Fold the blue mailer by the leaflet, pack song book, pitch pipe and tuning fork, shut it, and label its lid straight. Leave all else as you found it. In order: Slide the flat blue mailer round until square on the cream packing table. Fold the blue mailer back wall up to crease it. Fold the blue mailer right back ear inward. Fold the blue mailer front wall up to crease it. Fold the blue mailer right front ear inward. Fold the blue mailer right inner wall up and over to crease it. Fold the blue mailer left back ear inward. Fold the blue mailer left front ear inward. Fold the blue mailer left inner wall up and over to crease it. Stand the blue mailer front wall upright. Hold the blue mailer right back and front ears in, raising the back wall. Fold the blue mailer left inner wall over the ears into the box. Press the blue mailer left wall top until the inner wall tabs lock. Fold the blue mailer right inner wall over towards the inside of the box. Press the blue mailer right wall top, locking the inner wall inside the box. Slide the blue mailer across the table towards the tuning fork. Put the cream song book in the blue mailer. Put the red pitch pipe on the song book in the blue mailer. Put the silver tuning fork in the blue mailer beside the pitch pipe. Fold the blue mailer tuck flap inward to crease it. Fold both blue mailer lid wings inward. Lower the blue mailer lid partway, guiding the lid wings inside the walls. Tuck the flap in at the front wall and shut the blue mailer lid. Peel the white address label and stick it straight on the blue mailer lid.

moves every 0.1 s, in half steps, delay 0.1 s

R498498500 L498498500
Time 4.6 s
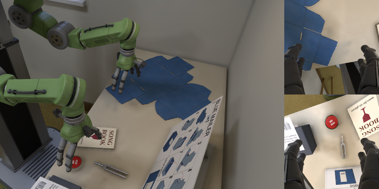C542 R464666361500600500552500586126t518426647i518574647m482574647r482426647e393619386 L497669457500600500448500415126t518574647i518426647m482426647r482574647e425627478

B500503502
B499511506
B498523513
B497535519
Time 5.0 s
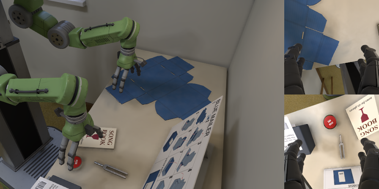C542 R466666364500600501551500586126t518426647i518574647m482574647r482426647e394619388 L497669460500600501449501414126t518574647i518426647m482426647r482574647e426627480

B497545525
B496552529
B495558532
B494560533
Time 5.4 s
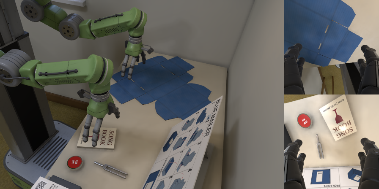C542 R481666390500600500544500590126t518426647i518574647m482574647r482426647e406619405 L505669488500600500455500411126t518574647i518426647m482426647r482574647e431627499

B494561534
B494559534
B495555531
B496548527
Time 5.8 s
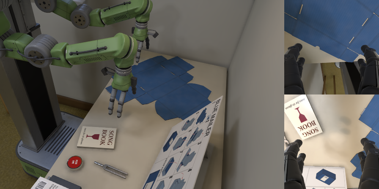C542 R497666424500600500535500594126t518426647i518574647m482574647r482426647e420619432 L511669525500600500464500407126t518574647i518426647m482426647r482574647e437627528

B497540522
B497530517
B498519511
hold
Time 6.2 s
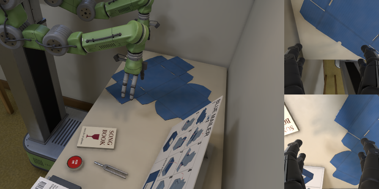C542 R505666447500600499530501595126t518426647i518574647m482574647r482426647e429619452 L514670548500600500470500405126t518574647i518426647m482426647r482574647e439627549

hold
hold
hold
hold
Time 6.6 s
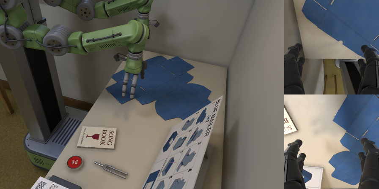C542 R505666446500600500529500596126t518426647i518574647m482574647r482426647e430619454 L513669547500600500470500405126t518574647i518426647m482426647r482574647e439627551

hold
hold
hold
hold
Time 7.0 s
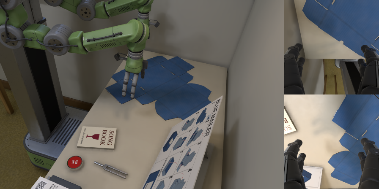C542 R505666447500600500529500596126t518426647i518574647m482574647r482426647e430619454 L513669549500600500470500405126t518574647i518426647m482426647r482574647e439627551

R501502494496496499500 L500498498500502500500t500499500i500501500m500501500r500499500
R514516474478482493500t500506500i500494500m500494500r500506500 L503500497499518496500t500494500i500506500m500506500r500494500
R531530449455464486500t500512500i500489500m500489500r500511500 L510502498498536492500t500488500i500512500m500512500r500488500
R546530435440452482500t500511500i500489500m500489500r500511500 L514504497500546490500t500489500i500511500m500511500r500489500
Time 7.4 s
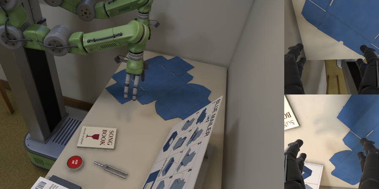C542 R507668443503599490521509597124t518430647i518570647m482570647r482430647e430620454 L514669548501600500462500407123t518570647i518430647m482430647r482570647e439627551

R556518433434448481500t500509499i500489499m500489499r500511499 L517504496500550490500t500491500i500511500m500511500r500489500
R562502433432446482500t500506500i500489500m500489500r500511500 L517502496500554490500t500494500i500511500m500511500r500489500
R567488436427442481500t500505500i500489500m500489500r500511500 L517502496502556489500t500495500i500511500m500511500r500489500
R569472446423440482500t500505500i500488500m500488500r500512500e483524506 L517502494502558489500t500495500i500511500m500511500r500489500e510526500
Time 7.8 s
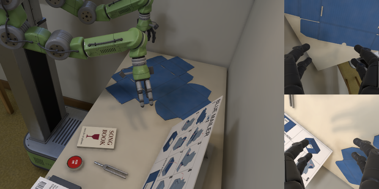C542 R520671428524584451490552585097t518442647i518555647m482555647r482445647e428627457 L518670547508600497431503427096t518557647i518445647m482445647r482555647e440632551

R570456456422440484500t500507500i500489500m500489500r500511500e484508504 L515500494503560489500t500493500i500511500m500511500r500489500e510526500
R569442471418440485500t500508500i500489500m500489500r500511500e486498501 L516498496505562488500t500492500i500511500m500511500r500489500e508524500
R568430485416438485500t500509500i500490500m500490500r500510500 L516498496505562488500t500492500i500511500m500511500r500489500
R561426504415438488500t500509500i500495500m500495500r500505500 L514498497505564488500t500491500i500505500m500505500r500495500
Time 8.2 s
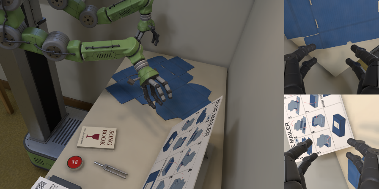C542 R535660419556547431469588535075t518451647i518541647m482541647r482459647e424629458 L522671546514599495408511463074t518549647i518458647m482458647r482542647e441637551

R554422520411438491500t500509500i500496500m500496500r500504500 L511498495507566488500t500491500i500504500m500504500r500496500
R544426539408440496500t500509500 L511496495508566490500t500492500
R538430555406442496500t500507499i500485497m500485497r500515497 L511498495510568489500t500498500i500509499m500509499r500491499
R527444570407442498500t500501500i500499500m500499500r500501500 L511496495510568489500t500489498i500521496m500521496r500479496
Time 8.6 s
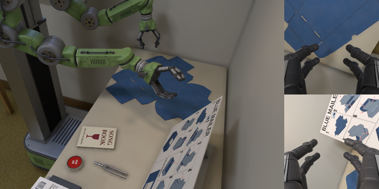C542 R547644424584505446471589464058t518462647i518536647m482536647r482464647e418634457 L525670545519598492402519510059t518538647i518464647m482464647r482536647e443640551

R518458582406442502500t500501500 L509498496510568491500t500497499i500503499m500503499r500497499
R505476589404444505500 L510498498510568491500i500492501m500492501r500508501
R497494589403446507500 L508500498512568491500t500503501r500512502
R486518588404446511500e494564493 L507500496513568493500i500493501m500493501e516514500
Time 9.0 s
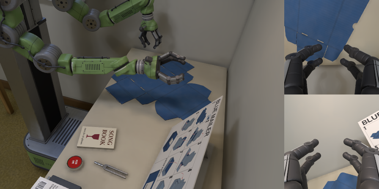C542 R552636442598485487495544410055t518464647i518535647m482535647r482465647e414643456 L528670544521597489420523556050t518535646i518468646m482468646r482532646e444642551

R477530584402446514500 L507500494511570495500
R466544578404444513500 L505500497511568495500
R456562566407446516500 L503502497509568496500
R449574552410446520500 L501504498509566496500
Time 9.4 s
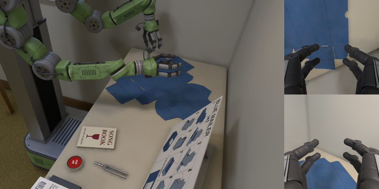C542 R549643458597499525524488404055t518464647i518536647m482536647r482464647e412651454 L529671543519597488453520586055t518536647i518464647m482464647r482535647e448644551

R443582537409446522500 L503504497509564496500
R435584522411446524500 L501506498507564496500
R429582511414446525500 L501506498505564497500
R423572498416446529500 L500506498506562499500
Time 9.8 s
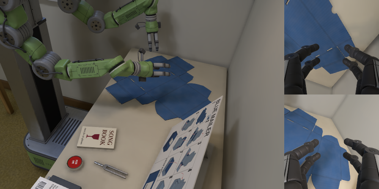C542 R537661468580537547560444443055t518464647i518536647m482536647r482464647e412650453 L530672543516598485497515599055t518536647i518464647m482464647r482535647e451644552

R421562488416446529500 L500504498506558499500
R421548478419446530500e524492504 L498506499503556497500e509484502
R423534470423448529500e523492509 L498504499501556498500
R429516462427452528500e527488510 L496504499501554498500e507482502
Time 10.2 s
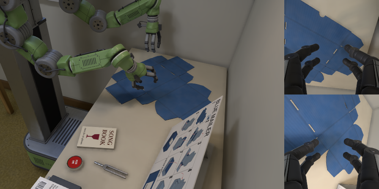C542 R519676466548581535583446512055t518464647i518536647m482536647r482464647e415648454 L530674542510598482544512589055t518536647i518464647m482464647r482536647e453643552

R434502456430454527500e524484513 L496504499501550498500
R441486453432456527500e522480513 L496504499501548498500
R450476455440462525500 L496502499500542498500
R468480471463476515500 L498500499500526498500
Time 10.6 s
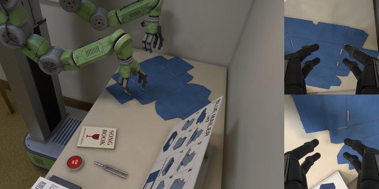C542 R505676456524597503579479558055t518464647i518536647m482536647r482464647e418645456 L530675542504598481573511568055t518536647i518464647m482464647r482536647e454640552

R486490487483490508500
hold
L498496499
hold
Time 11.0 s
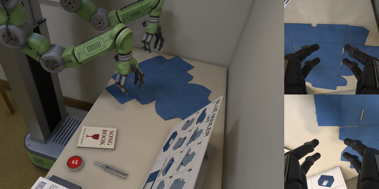C542 R502674453519598493575490565055t518464647i518536647m482536647r482464647e420644457 L529675542503598480578510562055t518536647i518464647m482464647r482536647e455640552

hold
hold
R496500501
R494500501 L496498499
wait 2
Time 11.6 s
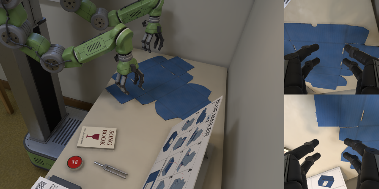C542 R502675454518598493575490565055t518464647i518536647m482536647r482464647e419644457 L529675542503598480578510562055t518536647i518464647m482464647r482536647e455640552

hold
R510512514499500496500 L535506485492500492500
R521524528497500495500 L573512472482500484500
R529532534495500495500 L592516465477500481500
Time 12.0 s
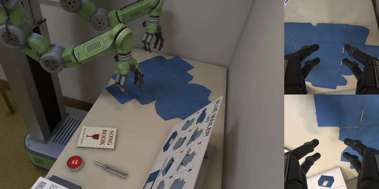C542 R503675455519598493575490565055t518464647i518536647m482536647r482464647e419644458 L531675541505597478578510562055t518536647i518464647m482464647r482536647e456641552

R531532536495500495500 L592518465478500479500
R529532534494498493500 L592518465478500479500
R526532529494498493500 L592516463478498477500
R522536515 L592514463478498477500
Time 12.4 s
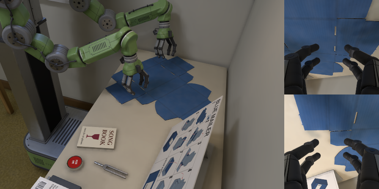C542 R510683462522597489575490566055t518464647i518536647m482536647r482464647e422645460 L551679533516591463579511560055t518536647i518464647m482464647r482536647e466641553

R522542499499500496500 L590516464478498477500
R518542487 L590522464478498479500
R513538485 L584530463479498480500
R506528490 L563544464486498487500
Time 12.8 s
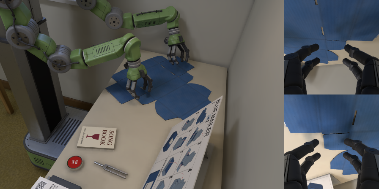C542 R515691463524596487574490566055t518464647i518536647m482536647r482464647e424647461 L570683524528581449580509559055t518536647i518464647m482464647r482536647e475637553

R501520496 L540556470
R498514499 L518550479
R496514501 L502534491
R495508512 L486518501501500498500
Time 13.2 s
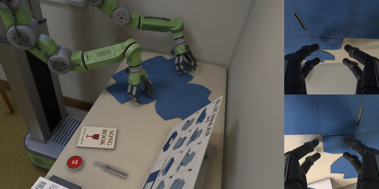C542 R516696461525596487574490566055t518464647i518536647m482536647r482464647e424647461 L580693518532576444581509558055t518536647i518464647m482464647r482536647e484631552

R493508520 L473506507
R489508515502498501500t500500501 L465506509502496501500
R486508503503494503500 L461506509505490505500t501500500
R484508494505492503500t501499501 L455506509507488511500
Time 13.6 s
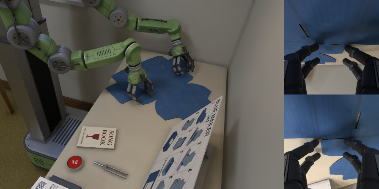C542 R515696464525596487574490567055t518465646i518536647m482536647r482464647e424647461 L577695519534577445580507559056t518536647i518464647m482464647r482536647e479635552

R481508488505490505500 L447506511510486514500t501500500
R478508485508486506500t501495501 L437506513513484519500
R475508483508484506500t501493501 L431506513515482521500
R473508482506484507500t501492501 L431508513516480523500
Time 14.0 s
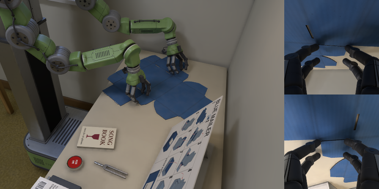C542 R513697463522597492569490572051t518469646i518536647m482536647r482464647e423648460 L567695522533583454573508568056t518537647i518464647m482464647r482536647e469642551

R473508482506482509500t501492501 L431508513516480523500
R473508484508482508500t501492501 L431508513514482525500
R473508484508482508500t500492501 L429508513514482525500t501499500
R471508484506482507500t500492501 L429508513512482524500t501498500
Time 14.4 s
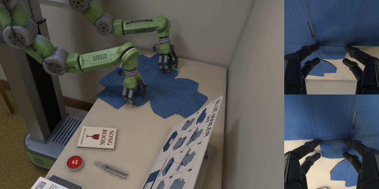C542 R508697460518598498562490578053t519467646i518536647m482536647r482464647e421648458 L556696525527590467563509577057t518537647i518464647m482464647r482536647e461646549

R470506487503482505500t500492501 L431508513510482522500
R469506489503480503500t500492501 L431508513510482522500t501499500
R469506489503480503500 L431508513510482524500
R469506491500480502500 L431508513510482524500
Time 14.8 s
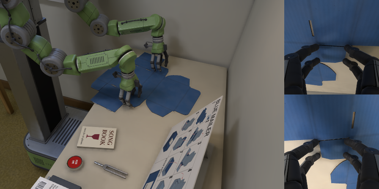C542 R503697458513599504550490586056t519464646i518536647m482536647r482464647e418648456 L540696529516597480550510586055t519535646i518464647m482464647r482536647e454647548

R469506491500480502500t499494501 L433508512510482522500
R471506493502482501500t499495501 L439508511506486515500t501501501
R473506492502484501500 L447506509502488510500
R478506495500486502500t500496501 L454506507499490506500t500502501
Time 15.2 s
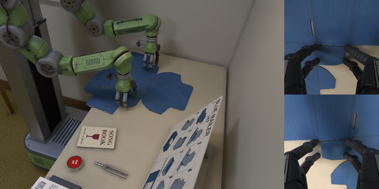C542 R497697456511599506538490592057t518462647i518536647m482536647r482464647e415649456 L528697532505599488539509592054t519534646i518464647m482464647r482536647e449648548

R481506497500490500500 L463504507499490504500
R490496494502494500500t501497501 L479494507t500503501e486506503
R498480490 L495478505e504500501
R502450489 L505450505t500503500e520492499
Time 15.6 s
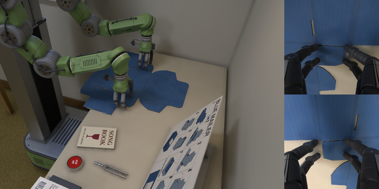C542 R494697455510599507531490595059t518461647i518536647m482536647r482464647e413650456 L521697534504599488533510594055t519535647i518464647m482464647r482536647e443649549

R500428492t500503500e516486498 L503430505t500500499e520480499
R497446497t500504499 L501446504e515482501
hold
Rt500502499
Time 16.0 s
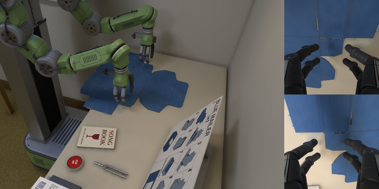C542 R495686454510599508531489594058t519462647i518536647m482536647r482464647e415648455 L522686534504599488533510594057t519537647i518464647m482464647r482536647e446647549

L498500500t500499500
hold
hold
R499494488513532509500 L464502478502500501500t500506500i500494500m500494500r500506500
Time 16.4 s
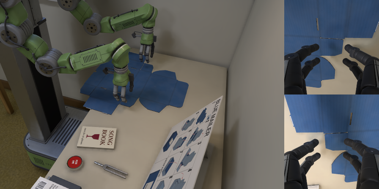C542 R495686454510599508531489594056t519464646i518536647m482536647r482464647e415647455 L522686535503599488532510594056t519536646i518464647m482464647r482536647e446646549

R503490477523564519500 L430506457504500501500t500511500i500489500m500489500r500512500
R505488468528580522500 L412508445506500501500t500516500i500484500m500484500r500516500
R503488468530580521500 L414506445507500502500t500514500i500485500m500485500r500515500
R503488468532580523500 L414506445507500502500
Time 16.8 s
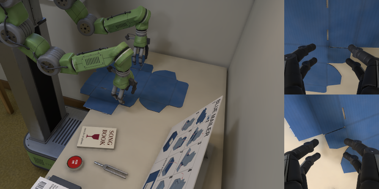C542 R495685450505598519564483575056t519464646i518536647m482536647r482464647e419643452 L511687528503600491532508594077t519547647i518454647m482454647r482546647e436648548

R503488470530580523500 L415508447505500503500
R505488472528580524500 L415510447505500503500
R504490474530580521500 L415508447505500503500
R506492476530580521500 L415508447505500503500
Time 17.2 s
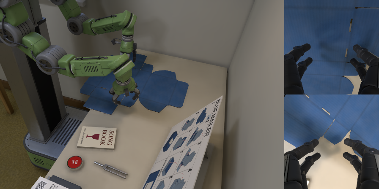C542 R496682444505592538596485524056t519464646i518536647m482536647r482464647e421638447 L493688517502600496532503595095t519555647i518445647m482445647r482555647e424648550

R509496479530580523500 L418510450505500503500
R512496483531574534500 L430526457503500503500
R515498484536566545500 L447542468
R518500487539560550500 L471544480500500502500
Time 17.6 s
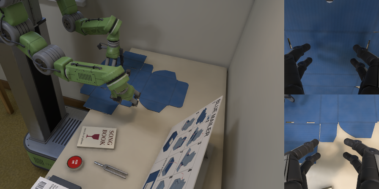C542 R498681441514585550596500473056t519464646i518536647m482536647r482464647e421635443 L478690508501600500532500595095t519555647i518445647m482445647r482555647e418647555

R520502489541558552500e544476460 L490532492500500500500
R520504491541556552500 L496518501496500493500
R519504493541556552500 L493506504494500483500
R519504495541556552500 L491506504494498477500
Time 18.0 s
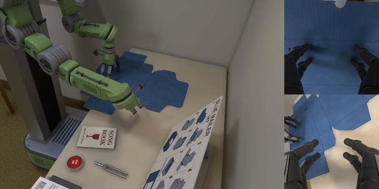C542 R503681438512570571564549441056t519464646i518536647m482536647r482464647e430629434 L473698505502600499532500595095t519555647i518444647m482444647r482555647e416649557

R519506495541558552500 L491506504494500477500
R520508497541558552500e509500477 L493506504492500477500i500499500e483498523
R516514500539554550500 L493508504492500477500
R515530509527536533500 L493508504492500475500
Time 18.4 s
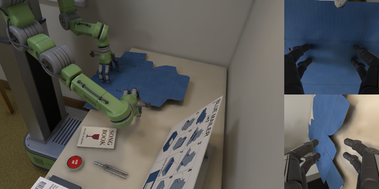C542 R507682437521551583514583446056t519464646i518536647m482536647r482464647e434626428 L472698505518598494532500595095t519555647i518444647m482444647r482556647e410650565

R515540521512518516500 L495508503494500477500
R519532543e501528520 L497506503496500484500t499500500e492494525
R521512559
R519502568
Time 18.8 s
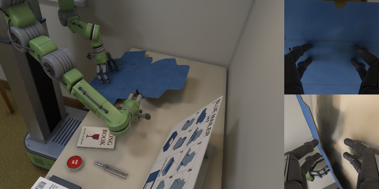C542 R511688441528544586492590457056t519464646i518536647m482536647r482464647e436629428 L471699505532594490532499595095t519556646i518444646m482444647r482556647e406649573

R519498568500502498500
R519500568 Lt500501500r500500499
R521498567
R521498569500500500500
